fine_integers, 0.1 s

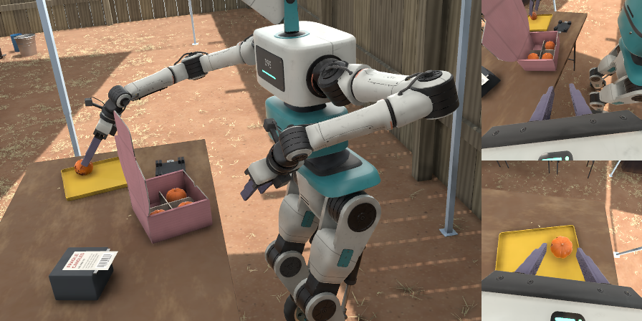R 689 -432 865, 57 -15 -81, -27 -96 0, 76. L 324 286 974, 18 -67 -72, -97 -26 0, 39. Base. Camera 706 1440 1633, -27 -86 -42, -94 34 -9
68934,-43243,86519,28861,-3971,9425,7634,32368,28572,97412,20251,-15510,8167,3945,0,0,0

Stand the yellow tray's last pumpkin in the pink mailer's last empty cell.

70181,-43609,84666,28838,-3968,9455,7634,32357,28574,97417,20250,-15510,8168,3945,-1,0,-3
